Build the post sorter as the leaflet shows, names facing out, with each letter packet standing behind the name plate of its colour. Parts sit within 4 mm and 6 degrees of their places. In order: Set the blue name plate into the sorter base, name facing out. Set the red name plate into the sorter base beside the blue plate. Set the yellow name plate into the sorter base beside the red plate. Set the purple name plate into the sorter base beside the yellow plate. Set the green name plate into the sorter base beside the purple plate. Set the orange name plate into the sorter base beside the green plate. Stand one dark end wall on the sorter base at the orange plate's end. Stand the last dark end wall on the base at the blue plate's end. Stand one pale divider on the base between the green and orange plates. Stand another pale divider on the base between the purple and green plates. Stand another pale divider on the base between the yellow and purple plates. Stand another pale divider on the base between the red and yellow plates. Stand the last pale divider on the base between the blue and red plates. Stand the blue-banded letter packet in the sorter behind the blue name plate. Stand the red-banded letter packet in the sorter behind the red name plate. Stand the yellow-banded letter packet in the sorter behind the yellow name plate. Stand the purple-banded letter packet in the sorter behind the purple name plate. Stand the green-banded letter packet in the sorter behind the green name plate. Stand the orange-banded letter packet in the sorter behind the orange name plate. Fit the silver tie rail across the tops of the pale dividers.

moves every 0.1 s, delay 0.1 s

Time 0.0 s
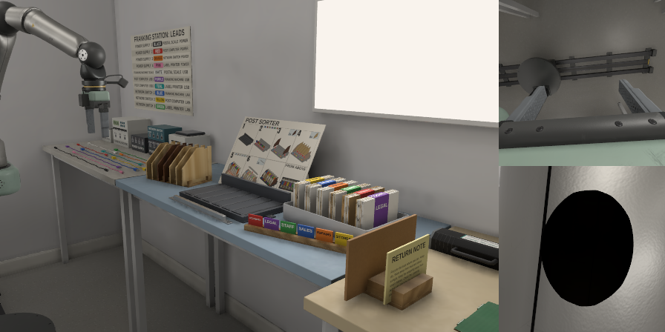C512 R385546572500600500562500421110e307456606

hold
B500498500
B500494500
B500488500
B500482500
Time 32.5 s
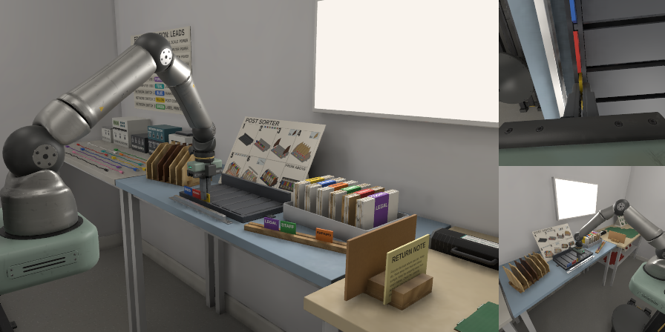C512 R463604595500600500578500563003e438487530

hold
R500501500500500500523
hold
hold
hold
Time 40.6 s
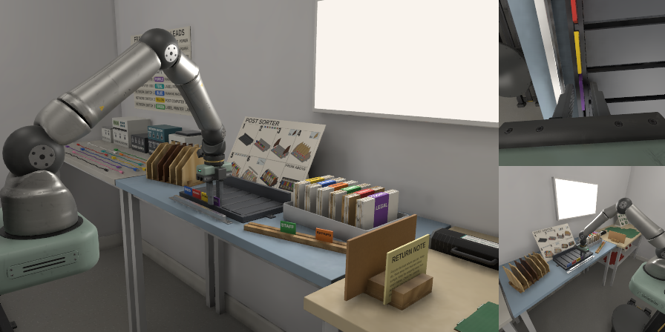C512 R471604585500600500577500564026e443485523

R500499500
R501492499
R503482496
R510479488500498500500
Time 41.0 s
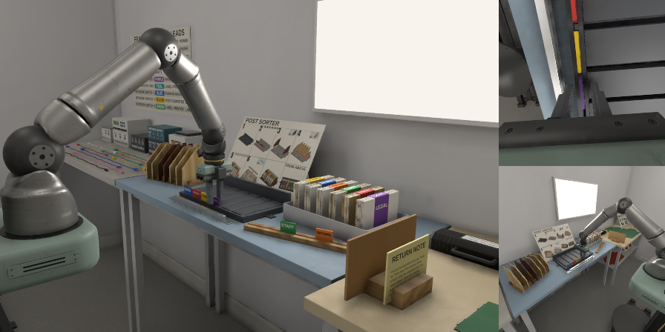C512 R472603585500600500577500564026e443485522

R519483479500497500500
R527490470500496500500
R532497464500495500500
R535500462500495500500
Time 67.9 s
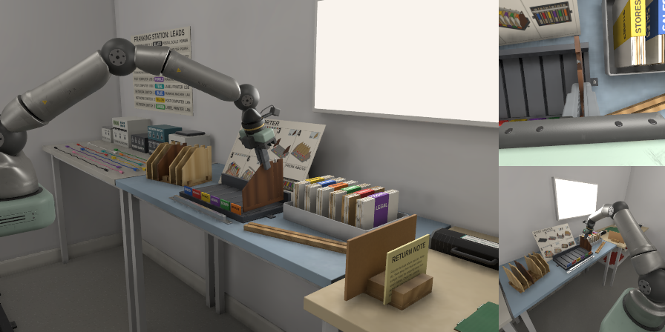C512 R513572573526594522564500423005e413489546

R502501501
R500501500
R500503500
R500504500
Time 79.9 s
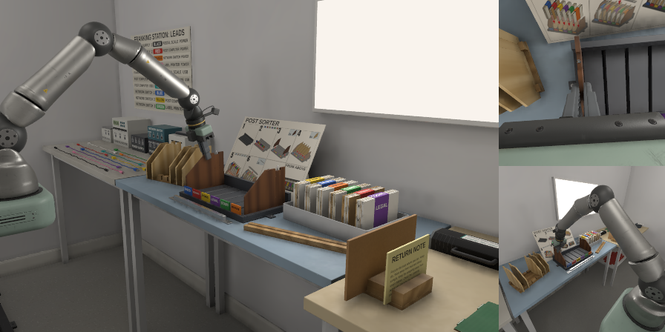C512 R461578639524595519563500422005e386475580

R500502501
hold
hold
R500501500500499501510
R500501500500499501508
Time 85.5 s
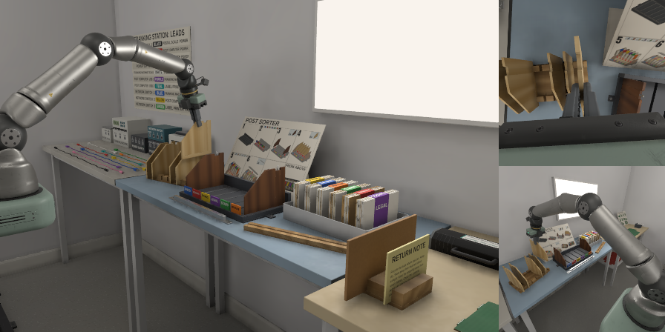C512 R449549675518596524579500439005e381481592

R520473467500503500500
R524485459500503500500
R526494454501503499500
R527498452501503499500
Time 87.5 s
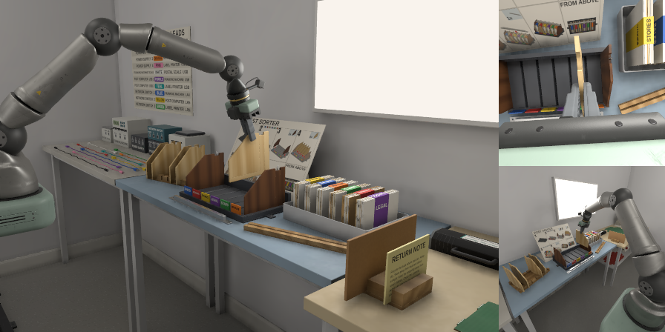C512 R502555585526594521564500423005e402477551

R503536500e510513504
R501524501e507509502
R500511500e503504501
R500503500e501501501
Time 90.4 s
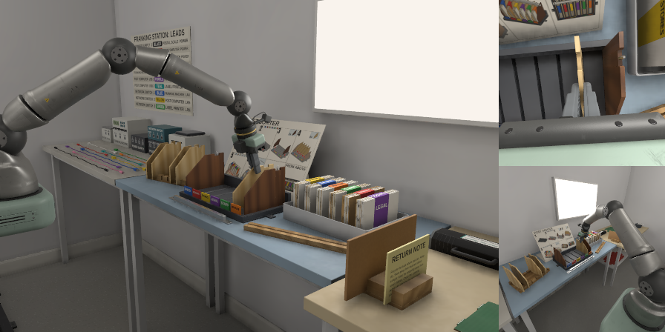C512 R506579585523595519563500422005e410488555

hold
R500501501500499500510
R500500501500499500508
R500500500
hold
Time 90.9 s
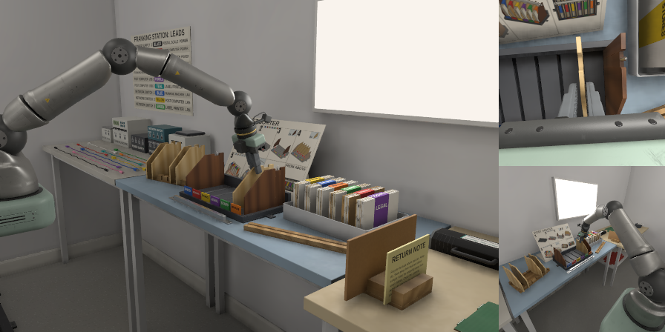C512 R505579586523595519564500423013e410488555

hold
R500499500
R500495500
R500487500
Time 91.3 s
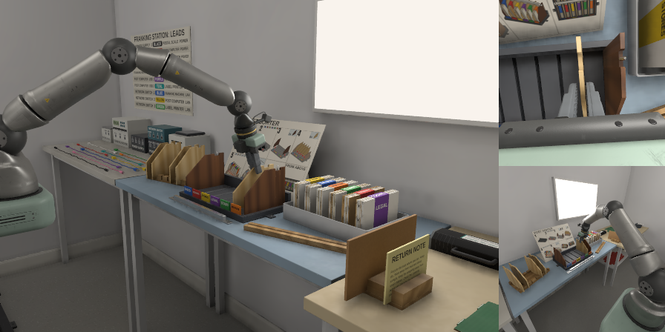C512 R505578586523595519564500423013e410488555

R500479500
R499473501
R494475506
R487484515500499500500
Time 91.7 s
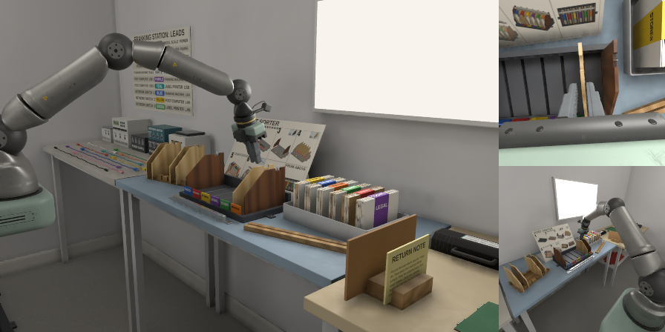C512 R505568586523595519564500423013e408485554

R479494523500498500513
R471498531500497501500
R466499537500497501500
R465500539500497500500
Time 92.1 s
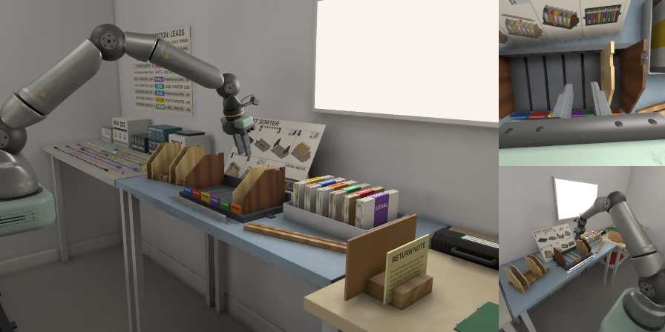C512 R494565598522595520566501425026e402479558

R465500539500497500500
R465500539500497500500
R465500539500497500500
R465500538500497500500
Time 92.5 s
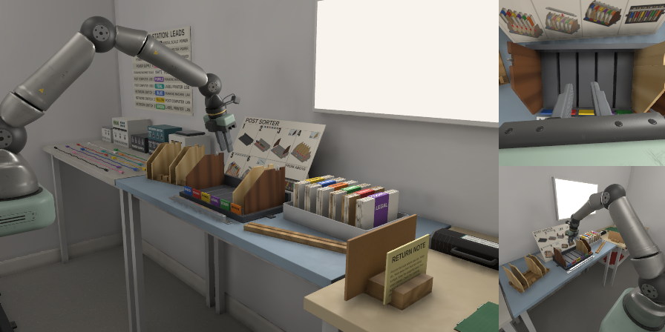C512 R479566615521595521570500428026e393473565

R465500538500497500500
R465500539500496500500
R464500539499496501500
R465499539500497501500
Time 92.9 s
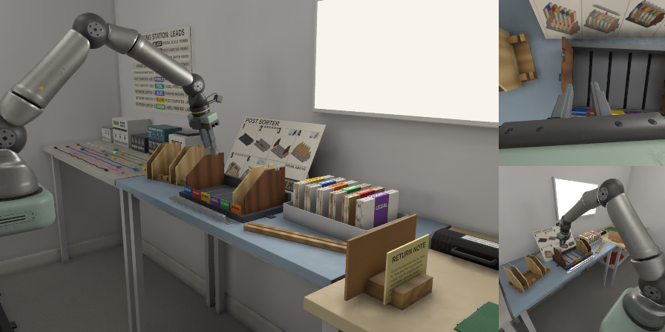C512 R463566633520595522574500432026e385470572

R465500538500497500500
R465500538500497500500
R465500539500497500500
R465500539500497500500
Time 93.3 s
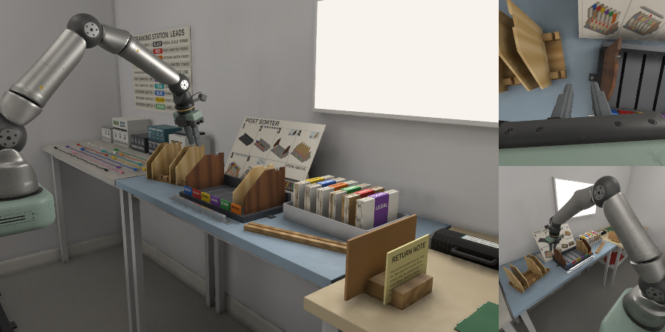C512 R447565650519596523577500436026e378469579

R467502536500497500500
R471506531500497500500
R479510524
R488514514500499500500
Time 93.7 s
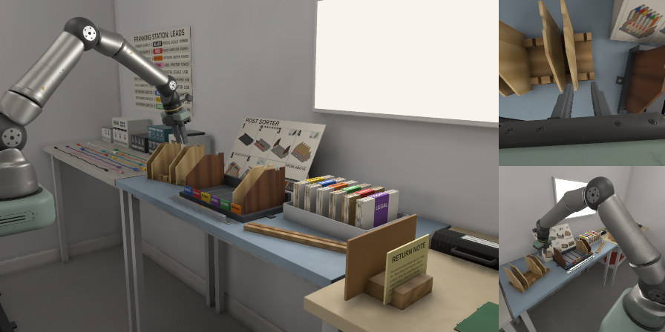C512 R433567665518596523579500439026e372471587

R495514505
R499508501
hold
hold
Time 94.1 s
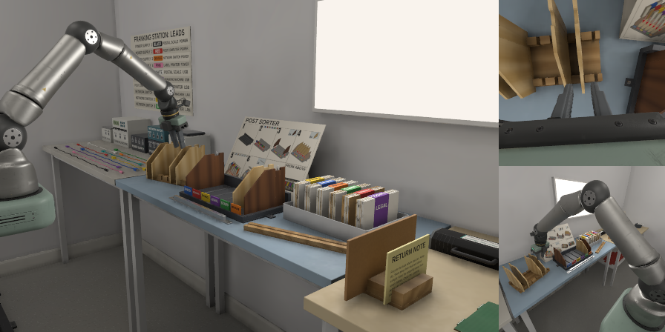C512 R431572667518596523580500439026e372473590

hold
R506503507
R512507515
R518511523
R520511527
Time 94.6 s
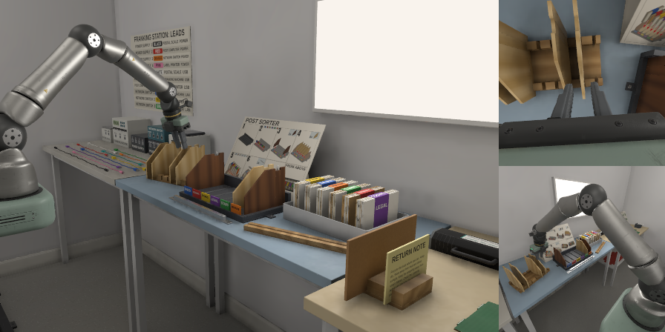C512 R434573671518596523580500439026e374476593

R517510523
R512507516
R506504508501500500500
R502503502
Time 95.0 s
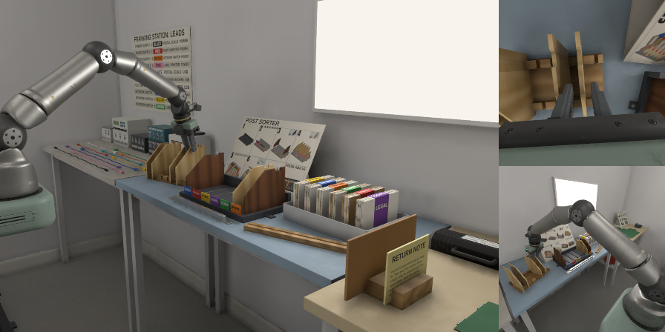C512 R441577681518596523580500439026e380488600

hold
R500501500
hold
R500500500500500500474
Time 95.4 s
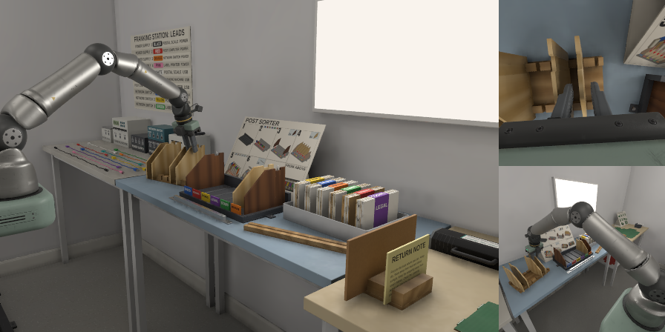C512 R441578681518596524580500439026e380489600

R500500500
hold
hold
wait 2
R500494500
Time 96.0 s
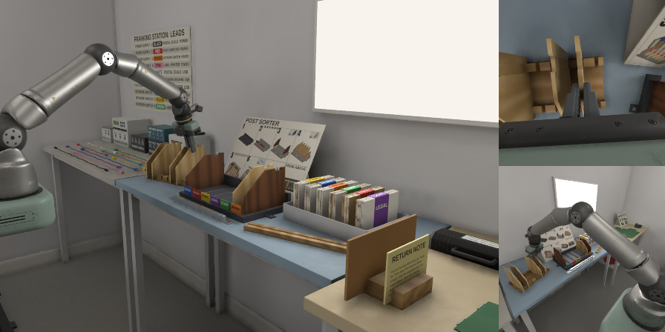C512 R441578681518596524580500439005e380489600

R500488500
R500482500
R500477500
R500466500
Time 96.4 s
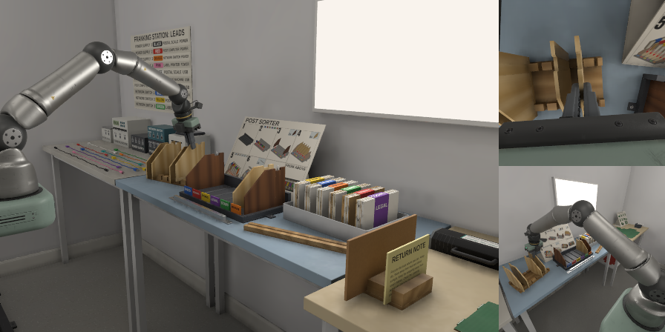C512 R441574681518596524580500439005e380487599

R500456500
R500450499
R502449497
R506452490500501500500
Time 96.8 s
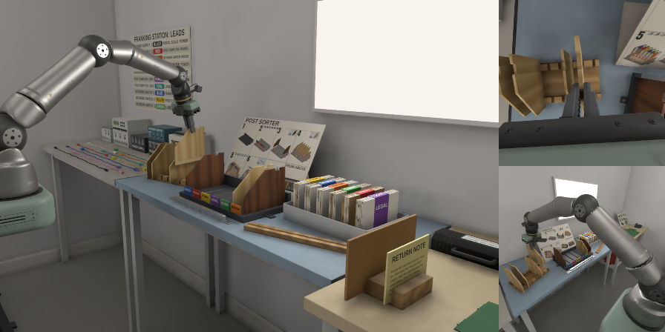C512 R441555681518596524580500439005e378482596

R511459482500502500500
R517470471500502500500
R523482462500503500500
R526492457501503500500
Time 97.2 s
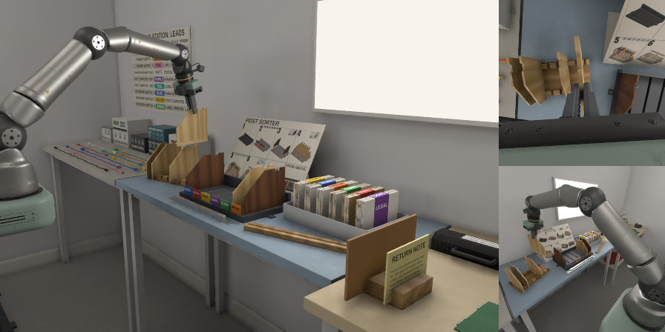C512 R446537673518595523578500438005e377476590

R526497455501503499500
R526499454500504499500
R526500454500504500500
R527500455500503500500
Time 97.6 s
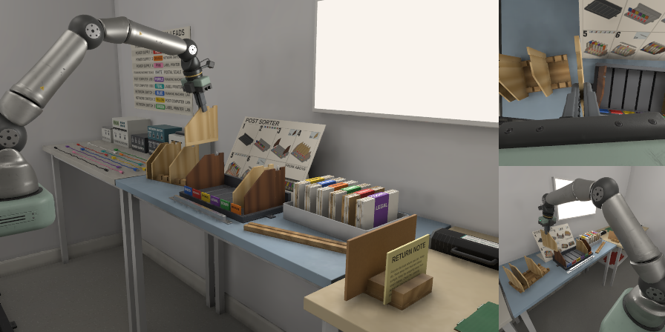C512 R458535653521595523575500434005e379469579

R527500454500503500500
R527500454500503499500
R527500454500504499500e505496485
R526500455500504500500
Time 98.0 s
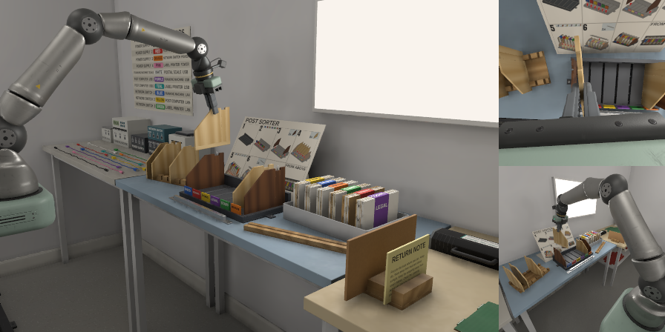C512 R470535632522595523571500430005e382467570

R527501455501503499500
R528506455501503499500
R526511456500503500500
R524521461500503500500
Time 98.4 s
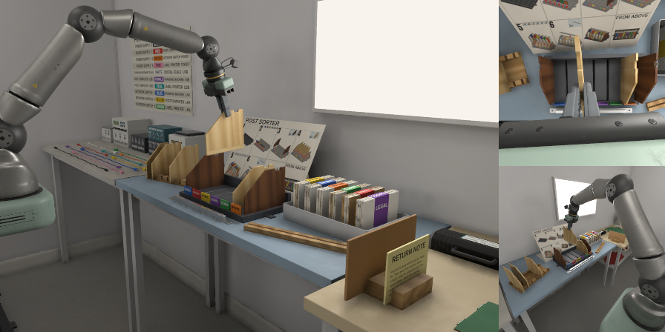C512 R482536612524594523568500426005e386466562

R522531466500503499500
R518540475500502499500
R514545483
R509547491500501500500
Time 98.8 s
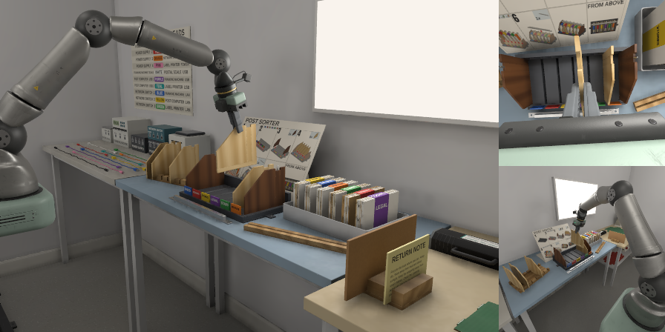C512 R492550597525594522565500424005e394471558

R505545498
R502535501
R501523501
R500511500
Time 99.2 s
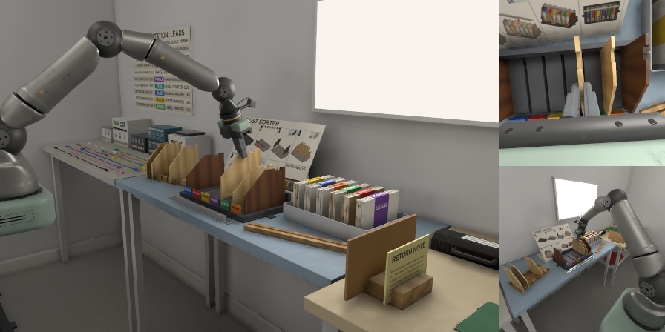C512 R495569595526594522564500423005e400477558

hold
hold
hold
R501500501
R502500502
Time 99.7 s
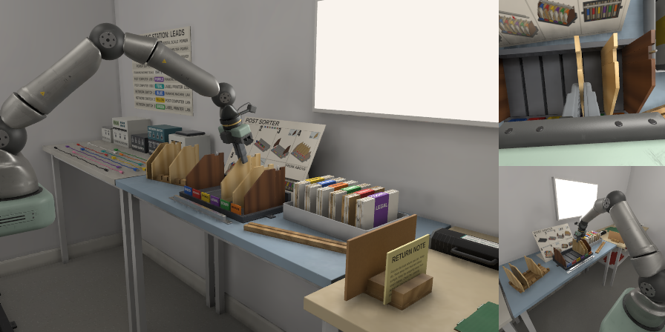C512 R495572595526594522564500423005e401478559

R501501502
R500501501
R500503500
R500505500
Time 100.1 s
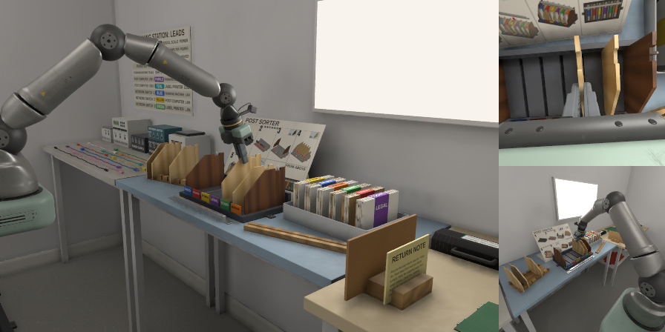C512 R495572595526594521564500423005e402479559

R500506500
R500505500
R500505500
R500505500
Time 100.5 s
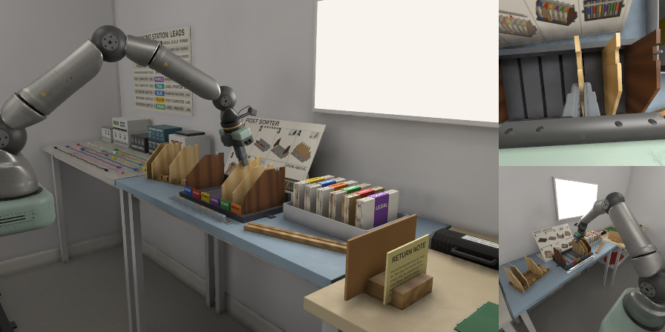C512 R495575595526594521564500423005e403480559

R501505501500500501500
R502507502499500502500
R502507503499500502500
R501505502499499502500
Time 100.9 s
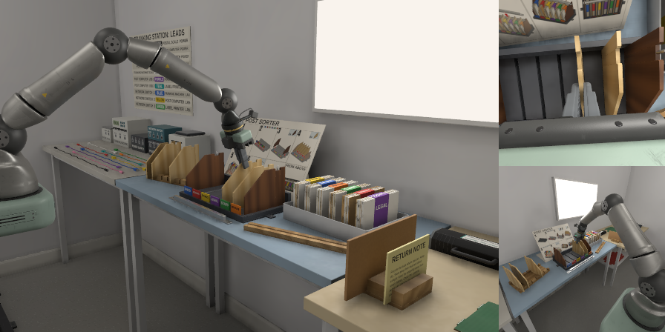C512 R496577596524595520563500423005e404482560

hold
R500501501
hold
hold
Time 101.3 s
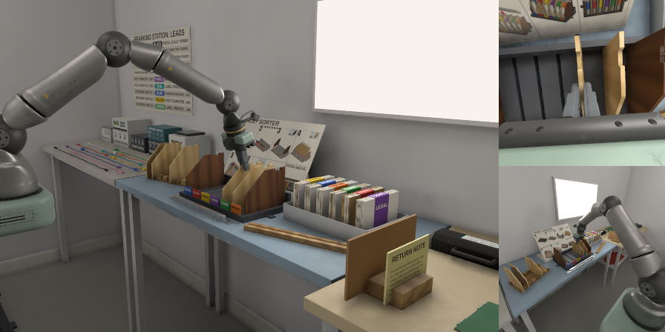C512 R496578596523595519564500423005e405483561

R500500501500500500510
R500500501500500500508
hold
hold
hold
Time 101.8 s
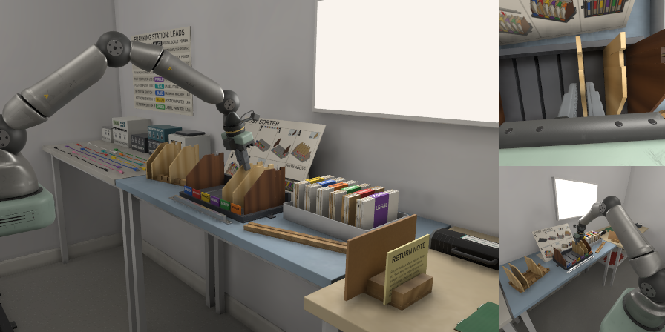C512 R496578596523595519563500423013e405483562

R500499500
R500495500
R500486500
R499478501
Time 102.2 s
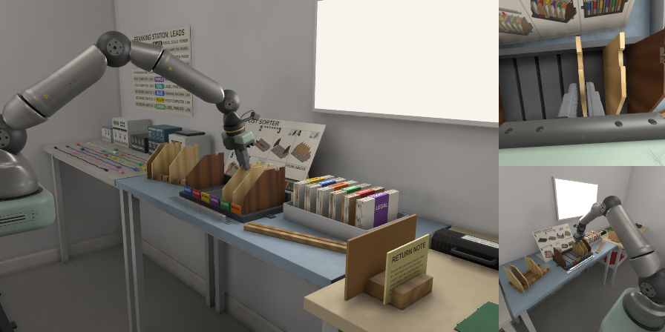C512 R496577596523595519564500423013e405483561

R496473504500499500500
R490476510
R481485520500498500500
R473495529500497500513
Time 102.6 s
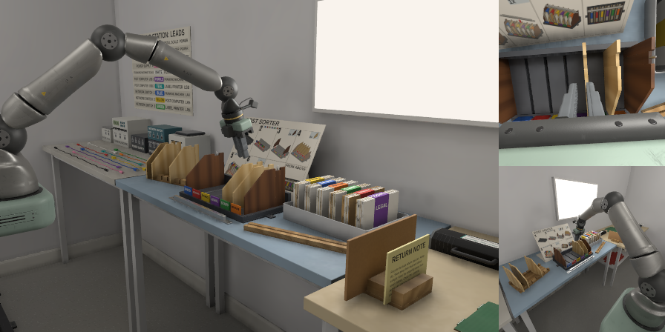C512 R494567598523595519564500423013e400478561

R467499535500497500500
R464499538500497500500
R463500540500497501500
R463500539500496501500
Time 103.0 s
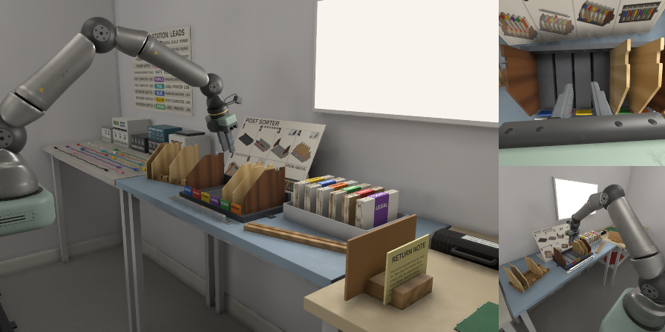C512 R480565613522595520568500426026e392473567

R463500539500496500500
R463499539500497500500
R463500539500497500500
R463500539500496500500
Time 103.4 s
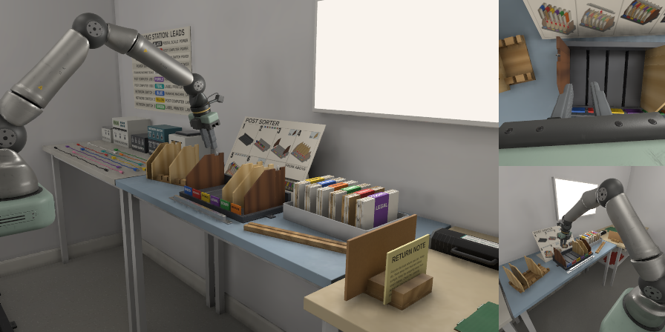C512 R464565631521595521571500430026e384469573

R463500539500496500500
R464500539500497500500
R463500539500497501500
R463500539500497501500
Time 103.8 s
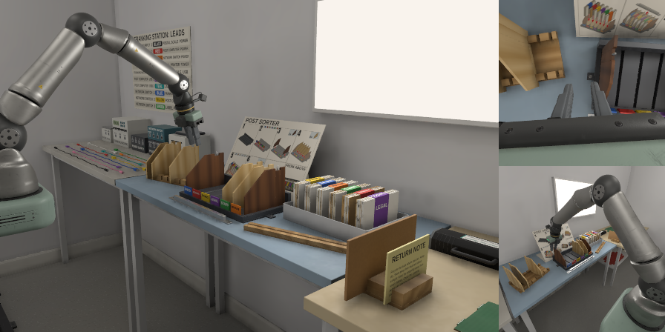C512 R447565649520595522575500434026e376468580

R464500539500496500500
R465502537500496500500e483505519
R469505532500497500500
R477510524
